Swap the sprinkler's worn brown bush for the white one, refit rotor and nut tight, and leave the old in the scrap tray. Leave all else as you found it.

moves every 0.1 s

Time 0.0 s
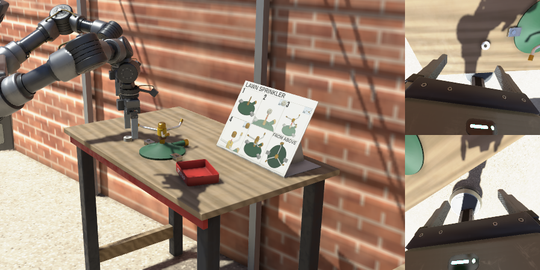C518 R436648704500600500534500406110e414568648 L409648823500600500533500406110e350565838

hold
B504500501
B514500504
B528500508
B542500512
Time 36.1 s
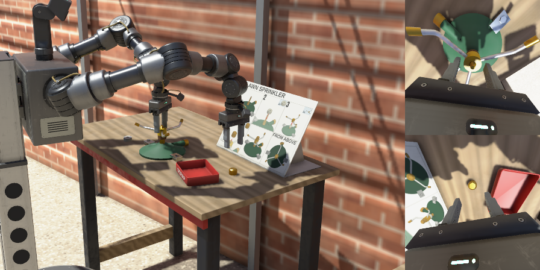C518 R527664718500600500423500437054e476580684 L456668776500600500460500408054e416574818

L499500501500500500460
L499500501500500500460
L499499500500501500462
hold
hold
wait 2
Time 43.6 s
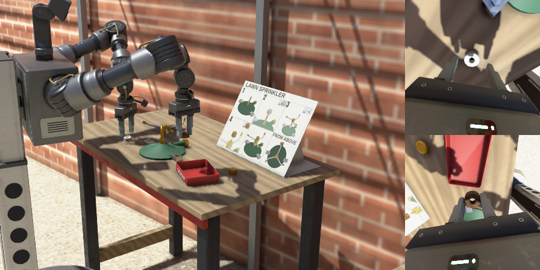C518 R483658722500600500423500437034e471571667 L416684811500600500460500408064e401584861

R525516448
R521526457
R516536466
R510537480
R504530492
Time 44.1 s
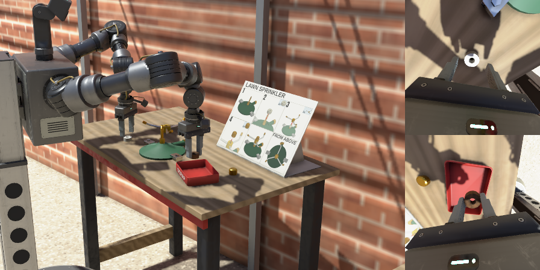C518 R492671706499600500423499437034e470581653 L416684811500600501460500408064e401584861

R501516499
R499506501
hold
hold
R500500500
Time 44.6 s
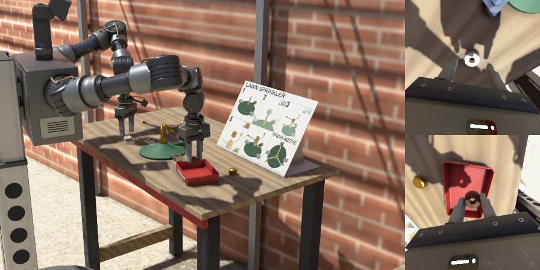C518 R491674706500600500423500437034e471583653 L416684811500600500460500408064e401584861

R500506500 L500503500500500500497
R500515500 L501509501
R500525500 L502515501
R500530500 L502517500500500500491
R500530500 L501514500
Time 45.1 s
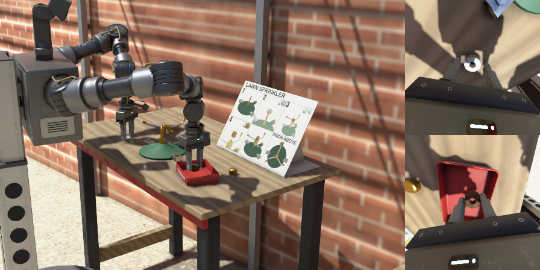C518 R491683706500600499423499437034e473588654 L417690811500600501460500408052e402588861

R500525500e504511502
R500518500e503509502 L499502500
R499510500e502507500
Re501507498
hold
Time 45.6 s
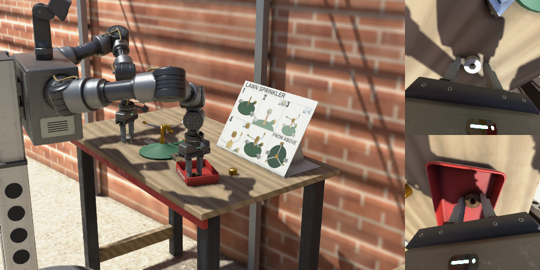C518 R491690706500600500423500437034e474593655 L417691811500600501460500408052e403590861

hold
hold
R500500500500500500513 L500500500500500500460
L500500500500500500460
L500500500500500500460
L500500500500500500465
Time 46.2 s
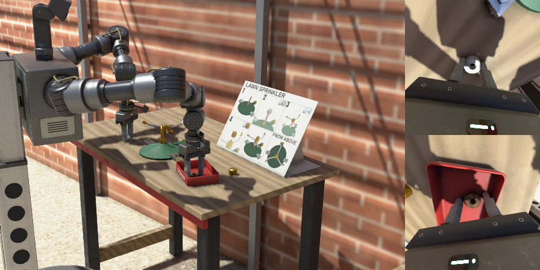C518 R491690706500600500423500437047e474593654 L417691811500600501460500408034e403590861

hold
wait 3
R500490501 L500488500
R500479501 L500475500
R501463501 L500457499e486463500
R503455501500500500503 L500446498e481454500
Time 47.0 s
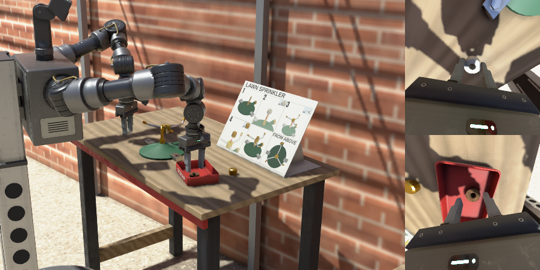C518 R492681706500600500423500437047e473589654 L417680811500600500460501408034e400583861

R516455505 L505439495e480451495
R531463510500501500506 L511439490e482454490
R546477516 L522447481e493462479
R555490518500502500503 L532457472e504471469
R558502519 L541473463e519485459
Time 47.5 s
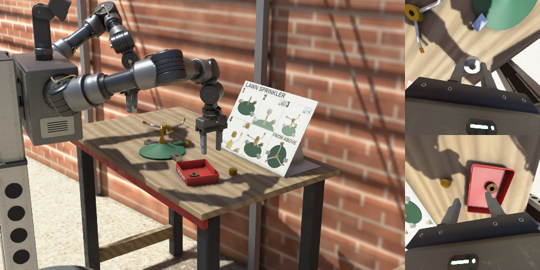C518 R507668711499600500422500438056e474581663 L424656805500600500461500408034e395563854

R556512518 L547487458e527496453
R547524515500501499500 L550498455e532504448
R536535511 L551503455e531508446
R521536506 L550506455e528511445
R509530502500500499503 L546507457e524513446
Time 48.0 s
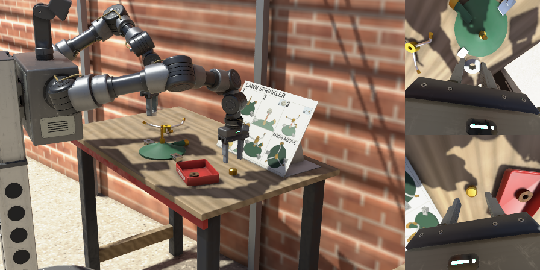C518 R527680718499600500421500439056e479590682 L449654783499600500460500408034e409564829

R502517500 L535511467e518515458
R499507500 L523514479e512514473
R499501501 L511511492
hold
L500501501
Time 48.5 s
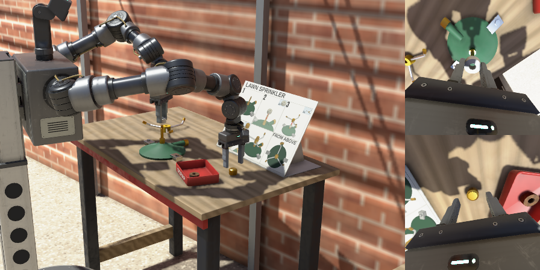C518 R527683718500600500421500439059e480593683 L457658775500600501460500408034e414569816

hold
hold
hold
hold
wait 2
R500508499500500500497 L500505500
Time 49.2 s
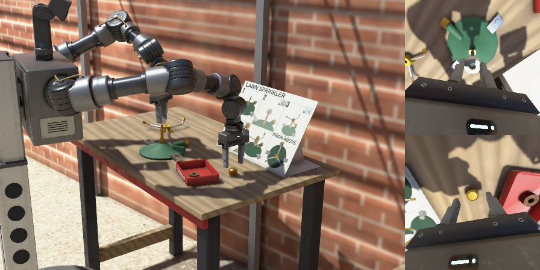C518 R527683718500600500421500439059e480593683 L457659775500600501460501408034e414569817

R500516499 L500510500
R500521500 L500514501
R500518501500500500490 L500515501
R499512500 L500517500
R500504500500500500460 L499520500
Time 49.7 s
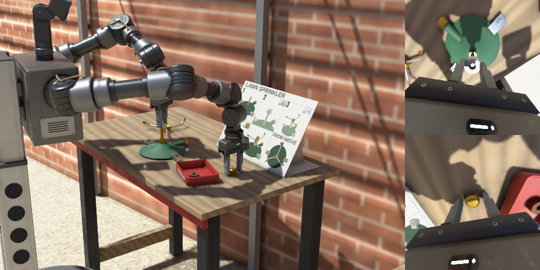C518 R527691718500600500421500439046e481598683 L457665775500600501460500408034e416573817

R500500500500500500460 L499523500
R500500500500500500467 L499525500
L500522500
L500515500
L500509500
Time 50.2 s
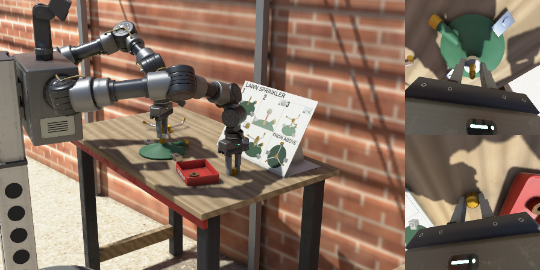C518 R527691718500600500421500439029e481598683 L457675775500600501460500408034e419581818

L500504500500500500519
L500502500
hold
hold
hold
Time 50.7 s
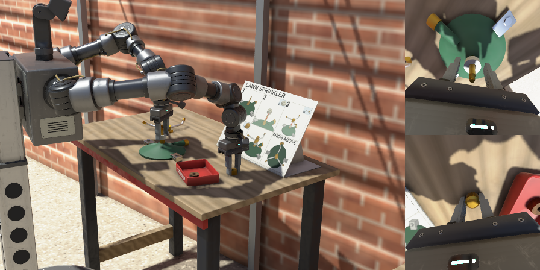C518 R527691718500600500421500439029e481598683 L457676775500600501460500408053e419582818

hold
L500488500e496489500
L500476500e493481500
L500462500e489472500
L499455502
L499454511
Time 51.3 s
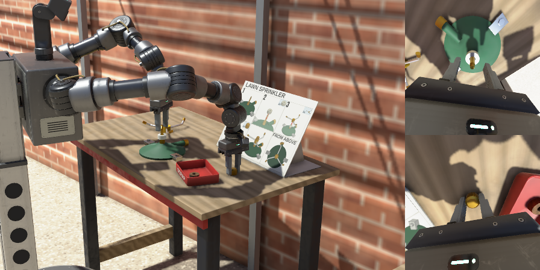C518 R527691718500600500421500439029e481598683 L457664775500600501460501408053e416573817

L499461524500500500503
L499478541
L499492556499500500506
L500503565e485498545
L499506567500500500503
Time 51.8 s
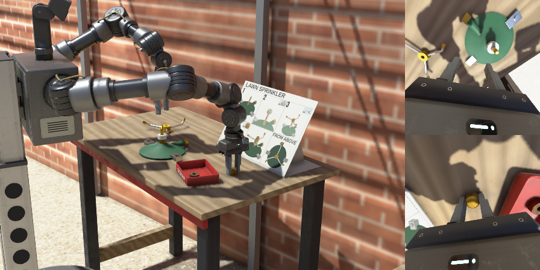C518 R527691718500600500421500439029e481598683 L457654795500600500460500408059e409566832

L499506567
L498506567
L499508567
L499511566500500500504e485505531
L499519560
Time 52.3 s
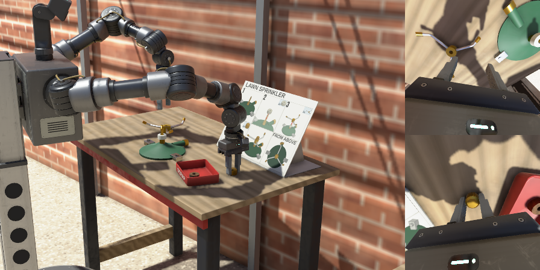C518 R527691718500600500421500439029e481598683 L456658827500600500460500408066e401568850

L499528552
R500500500 L499541539
L500548526e505537519
L500544513e507536513
L500534505
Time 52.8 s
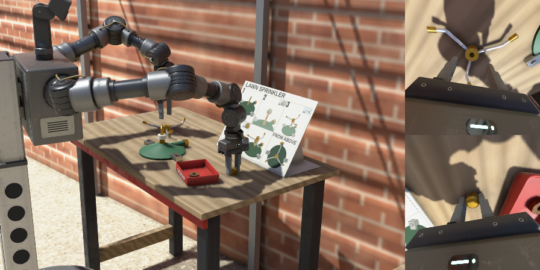C518 R527691718500600500421500439029e481598683 L456676844500600500460500408066e401581860

L500518501
hold
hold
hold
hold
L499507500500500500497
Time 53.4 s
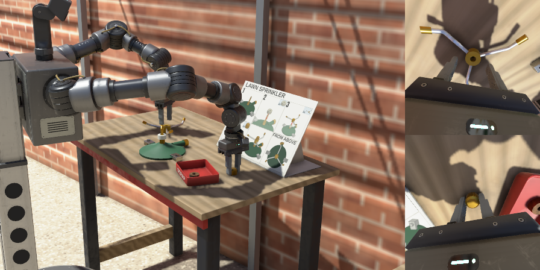C518 R527691718500600500421500439029e481598683 L456681844500600500460500408066e401585861

L499513499500500500489
L499518500
L500516500
L500511500
hold
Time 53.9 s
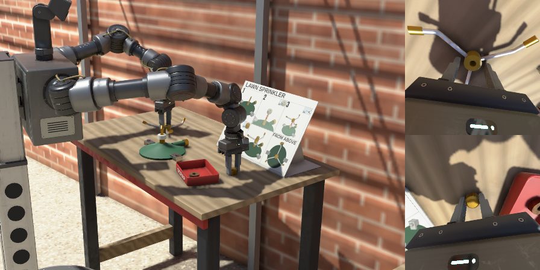C518 R527691718500600500421500439029e481598683 L456687844500600500460500408055e403589861

hold
L500500500500500500460
L500500500500500500460
L500500500500500500460
L499500500500500500460
L499500500500500500462
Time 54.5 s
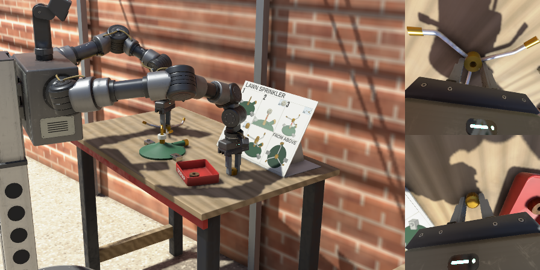C518 R527691718500600500421500439029e481598683 L456687844500600500460500408037e403589861

hold
hold
hold
L500489500
L500476500
L501458499
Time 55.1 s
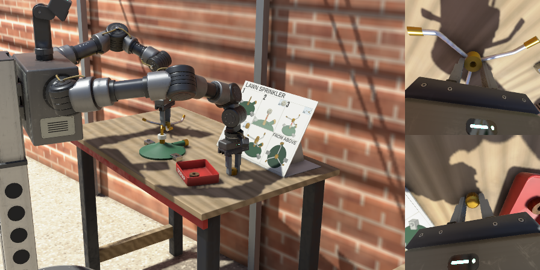C518 R527691718500600500421500439029e481598683 L456684844500600500460500408037e402587861

L500446495e491464493
L500439489e492459487
L500441480e494461483
L500450467e498469479
L500461455e503475475
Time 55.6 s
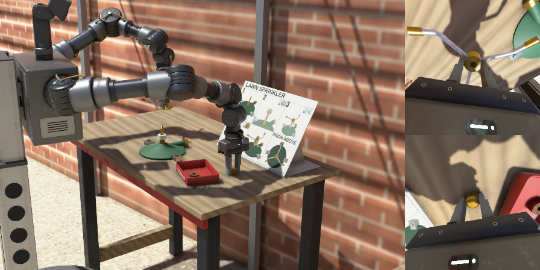C518 R527691718500600500421500439029e481598683 L456658837501600500460500408037e398570856

L500476443
L500487437
L500496434
L500499433
L500500433e519499459
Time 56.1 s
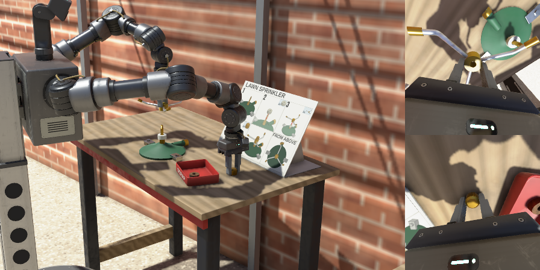C518 R527691718500600500421500439029e481598683 L456652805500600500460500408037e405566841

L500500433e517499456
L500500434e516500455
L499502439e515504457
L499507454
L499512471
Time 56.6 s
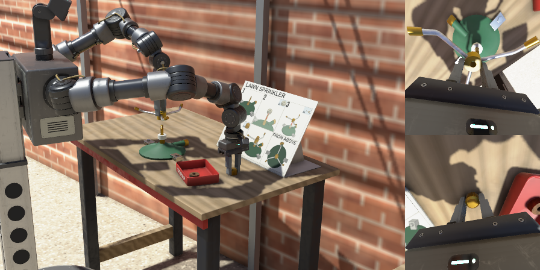C518 R527691718500600500421500439029e481598683 L456653779500600501460501408037e412567821

L500509487
L500504496
hold
L500500500
hold
L500503501
